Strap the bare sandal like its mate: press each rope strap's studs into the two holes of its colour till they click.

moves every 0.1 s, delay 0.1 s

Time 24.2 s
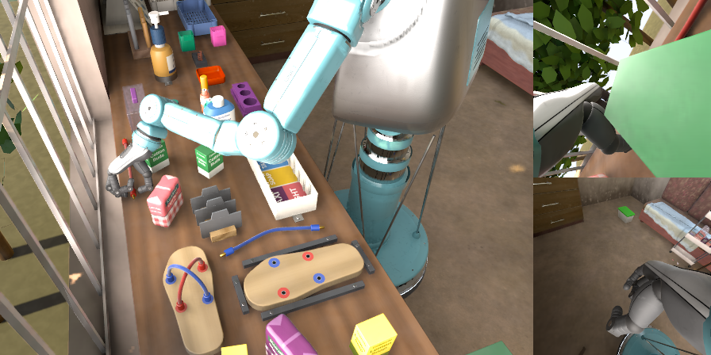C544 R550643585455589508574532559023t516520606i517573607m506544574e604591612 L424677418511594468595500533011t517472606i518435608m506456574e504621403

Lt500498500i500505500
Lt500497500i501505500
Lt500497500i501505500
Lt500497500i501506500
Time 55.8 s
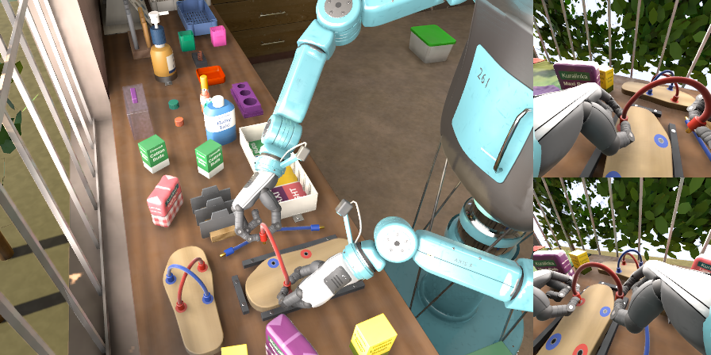C544 R502661374528571435408500461002t518533607i519556609m506545562e542588465 L513668351440572534552502586003t519467607i518443609m507456563e624638332

hold
hold
L501504501
hold
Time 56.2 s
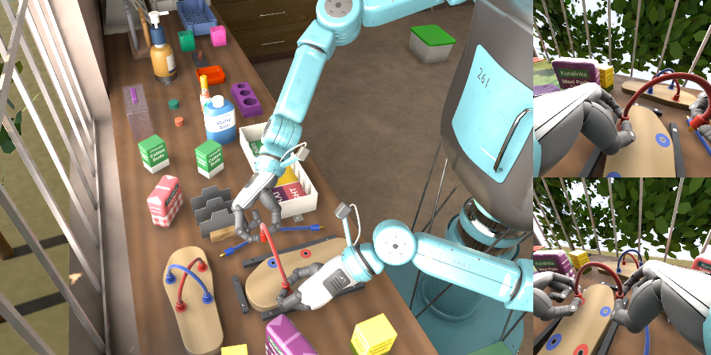C544 R502661374528571435408500461002t518533607i519556609m506545562e542588465 L512669351440572534552503586003t521467607i518443608m507456563e624638333

hold
L501505501
L501509501
L502512501t498481488i504518488
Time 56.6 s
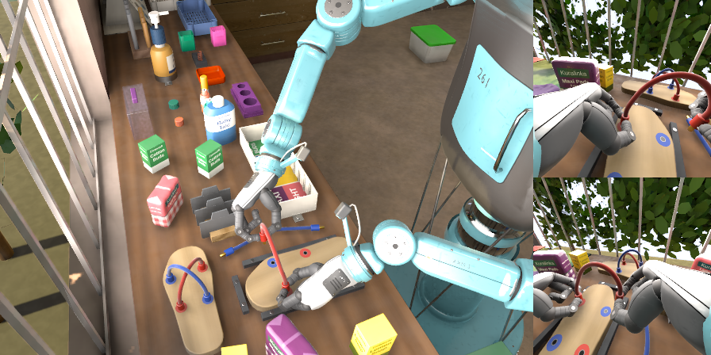C544 R502661374528571435408500461002t518533607i519556609m506545562e542588465 L512670351440572534552503586003t521467607i518443608m507456563e624638333

L502512501
L502512501
L502512500
L500508501
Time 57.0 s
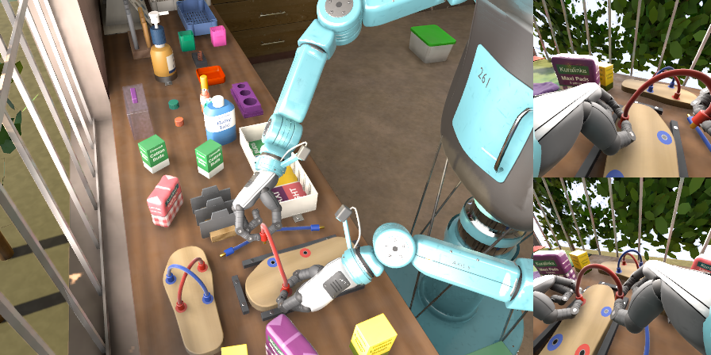C544 R502661374528571435408500461002t518533607i519556609m506545562e542588465 L513672351439572534552503586003t520467607i519443608m507456563e624638333

L500509500t501481488
L501510500
L501511500
hold
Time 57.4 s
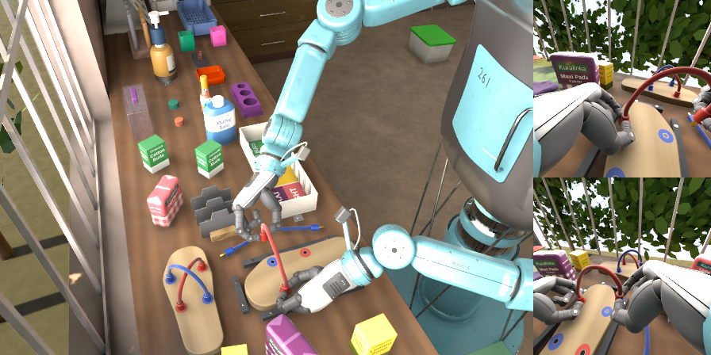C544 R502661374528571435408500461002t518533607i519556609m506545562e542588465 L512672351439571534552503585003t520467607i519443608m507456563e624638334

Ri504481485
L501511500
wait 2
L501506500500500499500t500490495i502510495
L502501500t499500500i500501500
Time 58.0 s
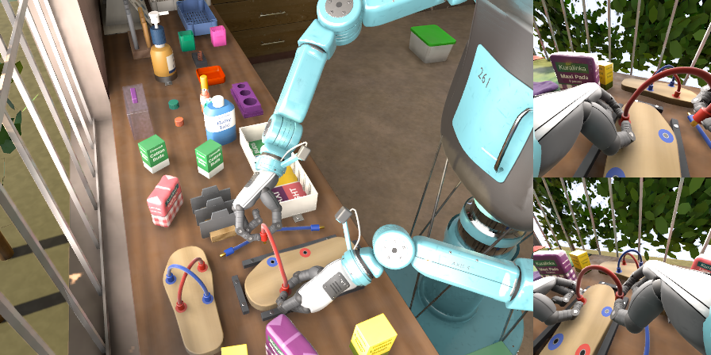C544 R502661374528571435408500461002t518533607i519556609m506545562e542588465 L512672351439571534552503585003t520467607i519443608m507456563e624638334

L502499500t500501500i500499500
L502499499t500502500i499498500
R503500500 L504498498t500503500i499498499
R506502500502499501500 L507496496t500503500i499497500
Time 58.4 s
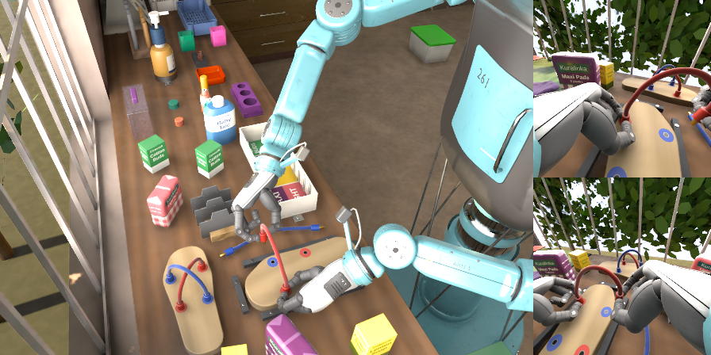C544 R502661374528571435408500461002t518533607i519556609m506545562e542588465 L513672351440572534552503585004t520468607i519442608m507456563e625638333

R509503501503499502500 L511494496500501501500t499508501i499491500m500501504
R512503501504499502500 L515493496500503500500t498507500i499490500m500500506
R515504502506498503500 L520492499501507500500t497504499m500500506
R517504502507497504500 L523493503501511500500m500500506
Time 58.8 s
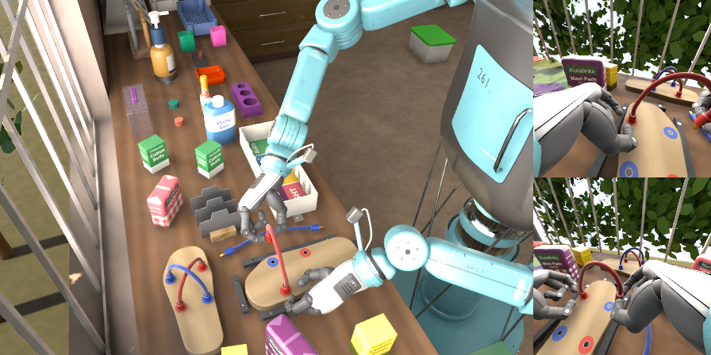C544 R506662374527574439409500460002t518533607i519556609m506545562e544592470 L518670350440572536554503584015t519475608i518434608m507456566e629638330

R520504503508497504500 L526493508501515500500m500500505e519487466
R521505503508497505500 L528493511501518499500
R520505502508497505500 L530493511501519499500m500500502
R518504501507497504500 L529493511501518499500
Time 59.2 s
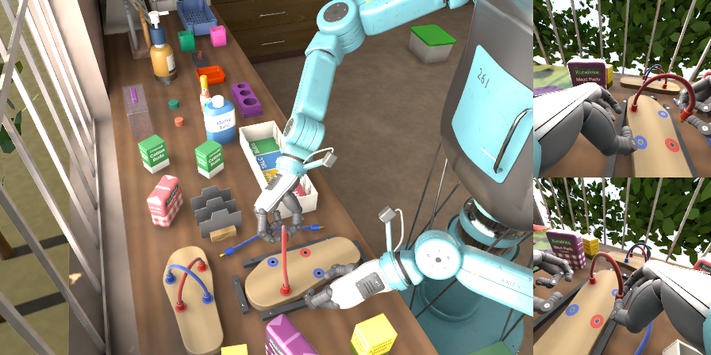C544 R514664376524582449410498456002t518533607i519556609m506545562e546598475 L529666353449571548570501572018t517476606i517431608m507456573e637633317

R514503502506498503500 L526494510501517499500
R511504502505498502500 L522495509501514499500
R508503501 L515496506501510500500
R506501500502499501500 L510498504501507500500
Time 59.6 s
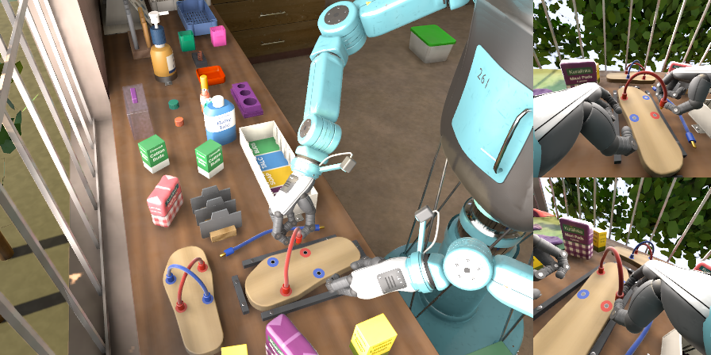C544 R520666377521588457412498453002t518533607i519556609m506545562e547599476 L541663358463571560585500553018t517476606i517431608m507456574e642624304

L505499502
hold
hold
hold
R502500497497500499500
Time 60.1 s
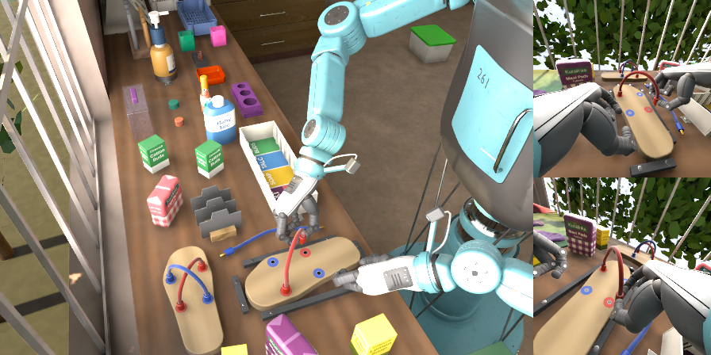C544 R521666377521589459412498452002t518533607i519556609m506545562e547599476 L544663359467571562588500548018t517476606i517431608m507456574e643622302

R504501494494500498500
R504503494493500497500
R503503494494500498500
R502503496496500499500
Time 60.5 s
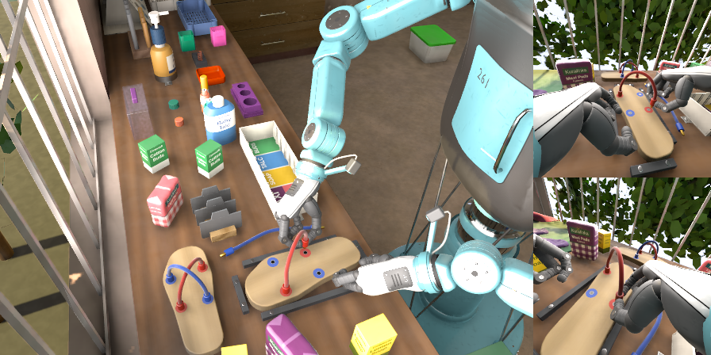C544 R523667374524585452412497452002t518533607i519556609m506545562e548602476 L544663359467571562588500548018t517476606i517431608m507456574e643622302

R502504498
R501505499
R500505500
R500506500
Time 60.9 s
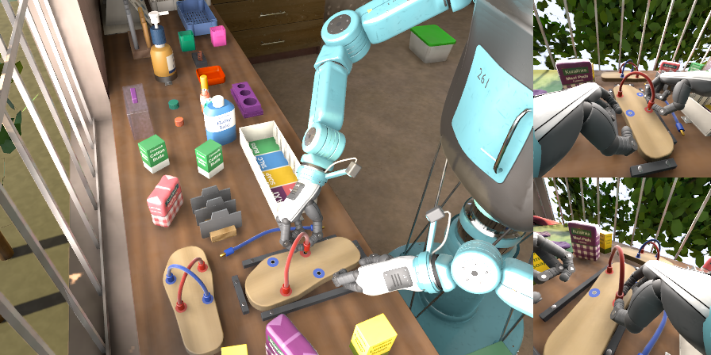C544 R524669373524583450412496452002t518533607i519556609m506545562e550604476 L544663359467571562588500548018t517476606i517431608m507456574e643622302

R500507500
hold
hold
hold
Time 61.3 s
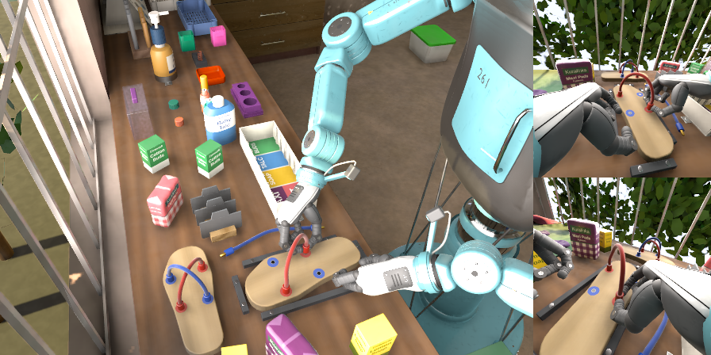C544 R523670373524583450412496452002t518533607i519556608m506545562e550605475 L544663359467571562588500548018t517476606i517431608m507456574e643622302

R501503500
R501507500
R501511500
R501512500500500499500
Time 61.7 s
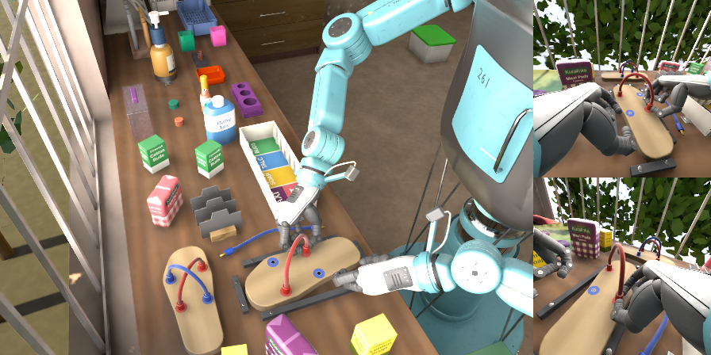C544 R523671373524583450412496452002t518533607i519556608m506545562e550605475 L544663359467571562588500548018t517476606i517431608m507456574e643622302

R501511500
R501510500
R501510501
R502511501t502519488i504482488
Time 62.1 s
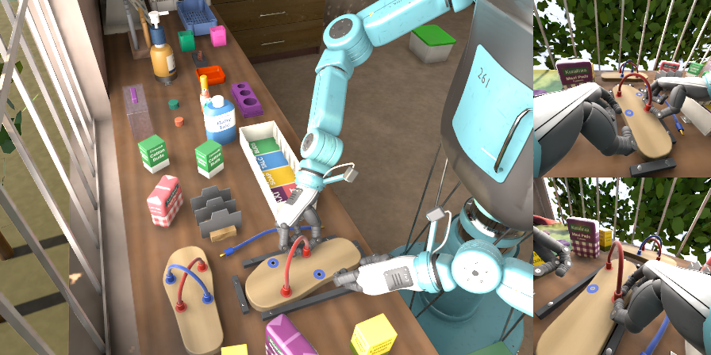C544 R523672373525582449412496452002t518533607i519556608m506545562e551606474 L544663359466571562588500548018t517476606i517431608m507456574e643622302

hold
hold
hold
R502511501
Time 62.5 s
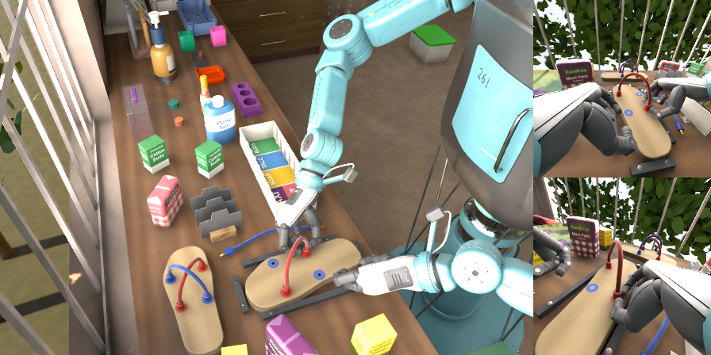C544 R523672373524583449412496452002t520534607i519556608m506545562e551606474 L544663359466571562588500548018t517476606i517431608m507456574e643622302

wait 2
R501512501
R501514501
R502516501
hold
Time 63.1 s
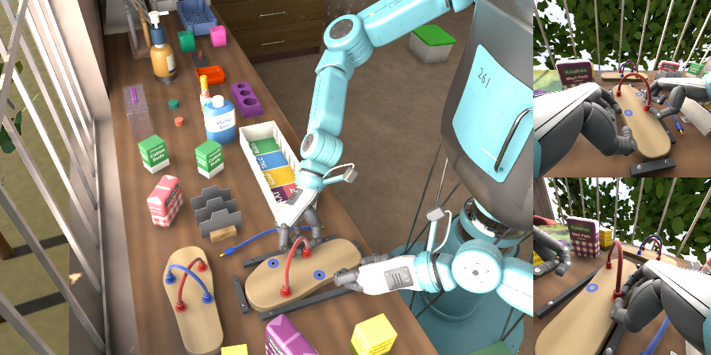C544 R523672373524582449412496452002t520534606i519556608m506545562e551606474 L544663359466571562588500548018t517476606i517431608m507456574e643622302

hold
R502515501
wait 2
R502506501501500500500t500510495i502490495
R502499501500500500500t500501500i500499500
R501497501t500499500i500501500
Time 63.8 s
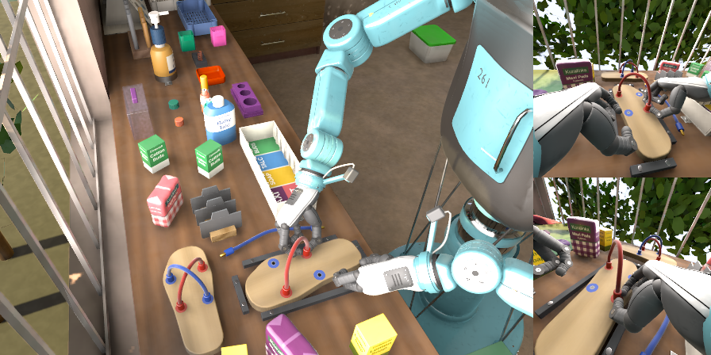C544 R523672373524583449413496452002t520534607i519556608m506545562e551606474 L544663359467571562588500548018t517476606i517431608m507456574e643622302

R501496500t500498500i500502500
R502493499t500496500i500502499
R502491498t500496500i499503500
R502489497t499495500i499508499m500499504
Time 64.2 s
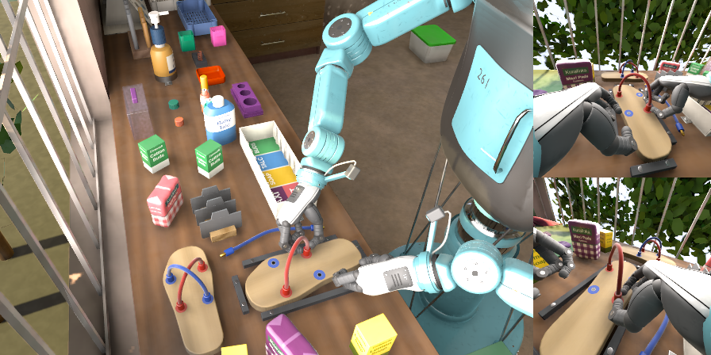C544 R524670373524582449413496452006t520531607i518559608m506545562e551606475 L544663359467571562588500548018t517476606i517431608m507456574e643622301

R503489497t498498500m500499506
R502493499i499504500m500500507
Rt499501500m500500506
Rm500500506
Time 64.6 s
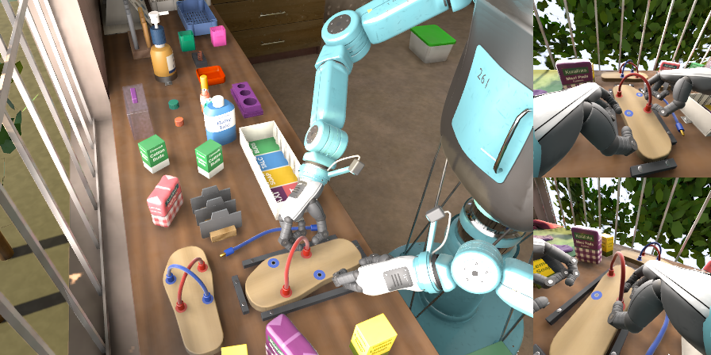C544 R525666372524582449412496452012t518528607i517566607m506544569e550604476 L544663359467571562588500548018t517476606i517431608m507456574e643622302

hold
hold
hold
R500500499t500505500i501495500
hold
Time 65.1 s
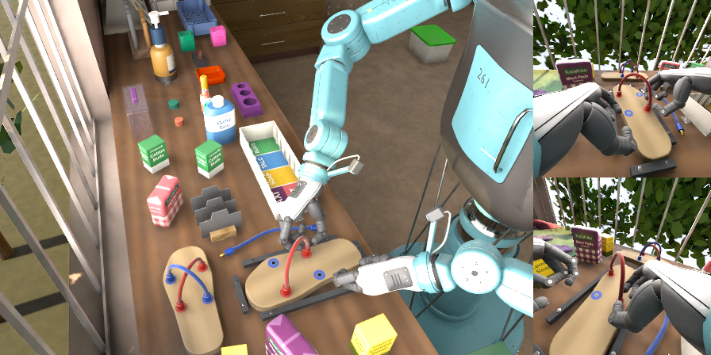C544 R525666372524582449413496452011t518529607i517565608m506544574e550604476 L544663359467571562588500548018t517476606i517431608m507456574e643622302

R499500498i501495500
Ri501495500
R500500499i500495500
Rt500501500i500495500
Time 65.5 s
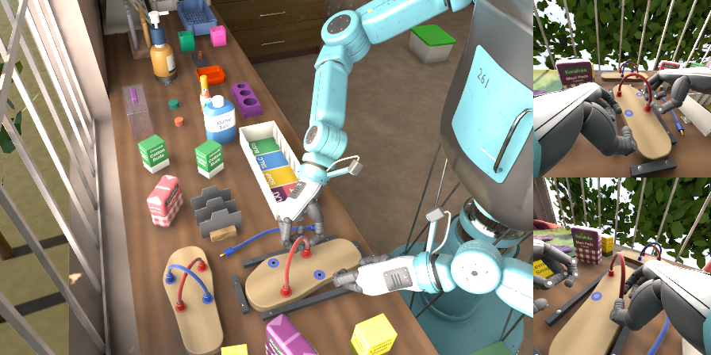C544 R524666372524582449413496452002t518534607i519559608m506544574e550604475 L544663359467571562588500548018t517476606i517431608m507456574e643622302

Rt499503500i500495500
Rt500503500i501495500
R500501500t500504499i501494499
R500504500500500499500t500502499i500499499
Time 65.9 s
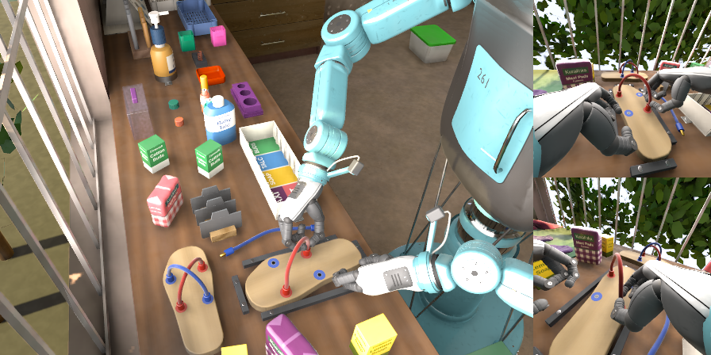C544 R524666372524582449413496452000t518535607i519555609m506544574e550604475 L544663359467571562588500548018t517476606i517431608m507456574e643622302

R500508500t500507495i501492495m500500499
R500511500t501514491i503486490m500500497
R500514501t502519488i504482487
R501515501i504483489m500500497
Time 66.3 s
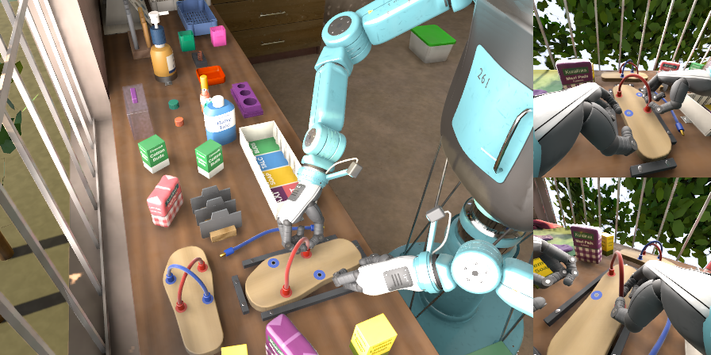C544 R524668371525582448413496452000t518536605i519553606m506544572e550604475 L544663359467571562588500548018t517476606i517431608m507456574e643622302

R500518503t502518490m500500497
R500521503t501517491m500500497
R500521504t501518492i503484492m500500497
Rt501517493m500500497
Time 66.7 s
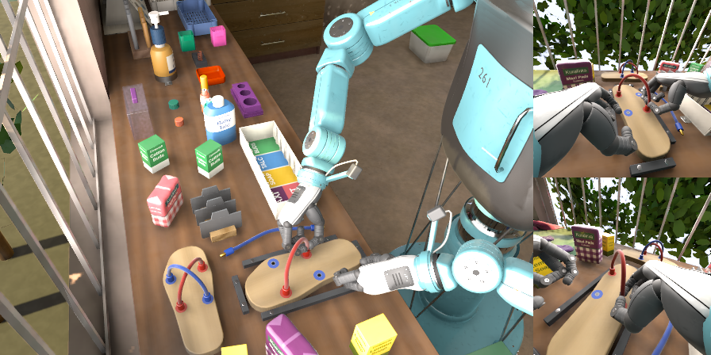C544 R524668371525581447413495451000t519536603i519553604m507544568e550605474 L544663359466571562588500548018t517476606i517431608m507456574e643622302

R500519504m500500497
Rm500500497
Rm500500497
R500518504m500501498
hold
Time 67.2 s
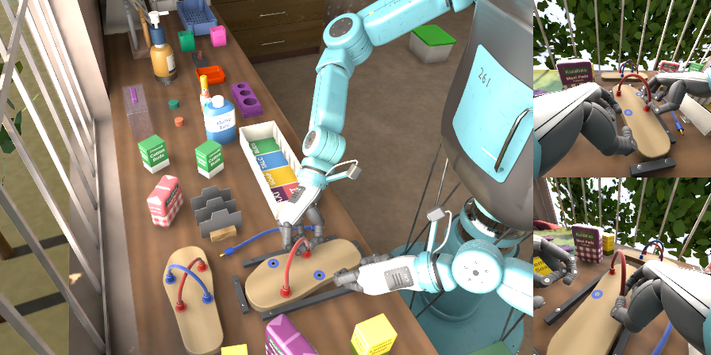C544 R524668371525581448413495451000t519536603i520553604m507544564e550605474 L544663359466571562588500548018t517476606i517431608m507456574e643622302

Rm500501499
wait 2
R500509505501500500500t500515495i502486494m500500501 L499499499500501500500
R500501505500500500500t499505500i500498500m500499505 L498497499499503500500
R499500505t499494503i498511502m500501507 L498494500498505499500
R499501505t498489503i497516502m500499509 L499491501497507499500
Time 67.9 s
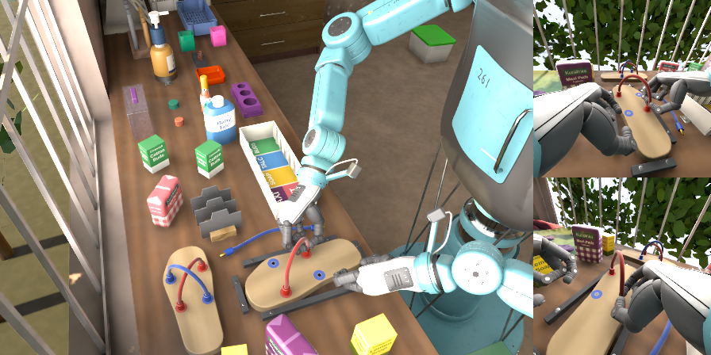C544 R524668372525582448413495451000t518536604i520553606m507545564e550605475 L544662359468571563589500546018t517476606i517431608m507456574e642621300

R497500507t499488502i498516501 L500488501496509499500
R496496508t499492502i499508500 L499485500496511499500
R495491513499501499500t500497500i500502500m500500502 L499483500496513499500e479473477
R494486518498502498500 L499483499495513499500
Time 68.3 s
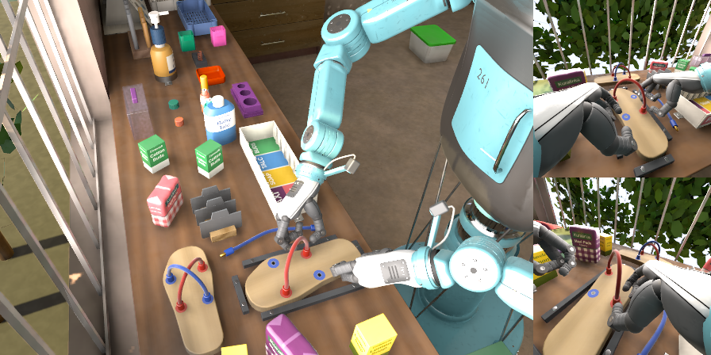C544 R523667374525582448413495451017t517525607i517570607m507544573e550604478 L544657359477575562594501534018t517476606i517431608m507456574e636614293

R494477524496505497500t500500499 L500483499495513499500
R495471529494507496500 L500483500495513499500
R496466533493509495500 L500483500495513499500
R496463533492510495500 L499485500495512498500
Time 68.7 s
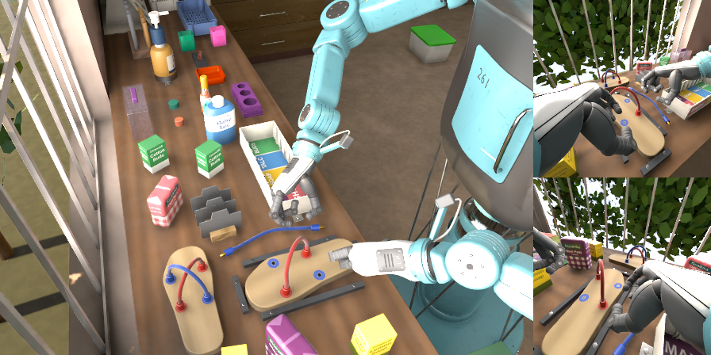C544 R521658384524578442410496457018t517524607i517570608m507544574e550600489 L544650359489579560599501516018t517476606i517431608m507456574e628604286

R497464531492509495500 L499487500496510499500
R497469527493508495500 L499489500497508499500
R498478519495506496500 L500493500498506499500
R499486512497504498500 L500496500499504499500
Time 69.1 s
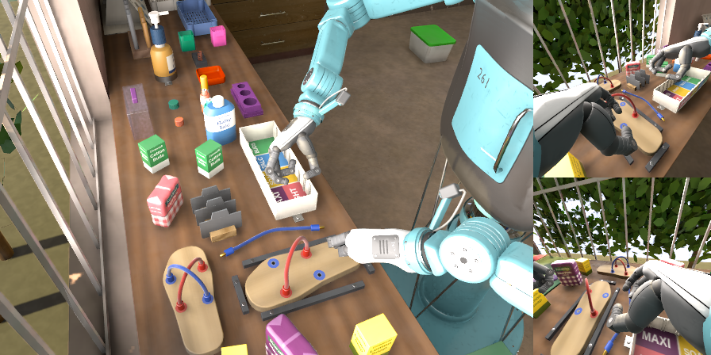C544 R519642397521569431404499471018t517524607i517570608m507544574e555597505 L544644359500583556600500500018t517476606i517431608m507456574e623597283

R500494506
hold
hold
hold
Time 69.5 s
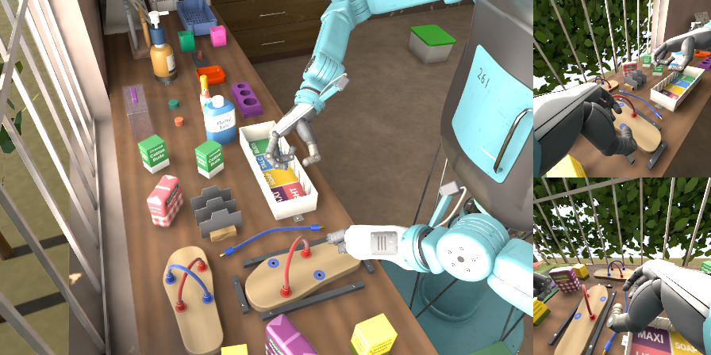C544 R519638400519567428403500474018t517524607i517570608m507544574e557596509 L544643359502584555600499497018t517476606i517431608m507456574e622596283

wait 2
R501499499499500499500
R503497497497500496500
R507495495493501491500
R511492492490503487500
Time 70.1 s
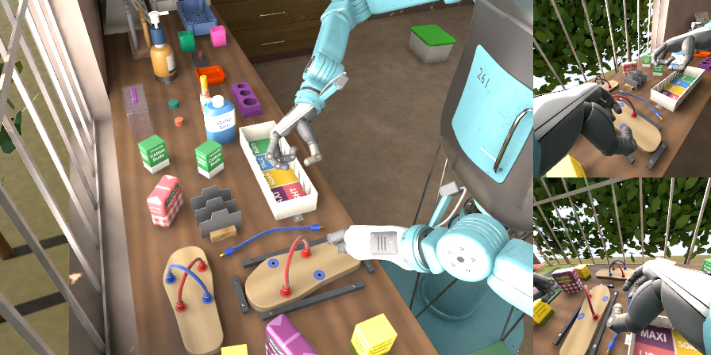C544 R520637399522564426403503474018t517524607i517570608m507544574e557595509 L544643359502584555600499497018t517476606i517431608m507456574e622596283

R513487490486504482500
R515482489482504478500
R515478489480505474500
R514472489477506469500
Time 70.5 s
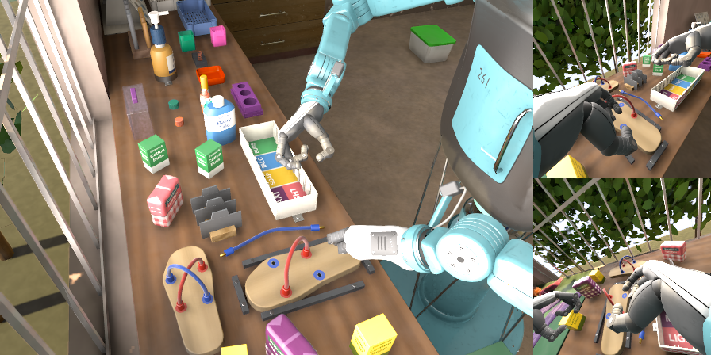C544 R526630394532538413406526476018t517524607i517570608m507544574e558597509 L544643359502584555600499497018t517476606i517431608m507456574e622596283

R511467491474507465500
R507463494472508462500
R502460498470509459500
R495459503468509455500
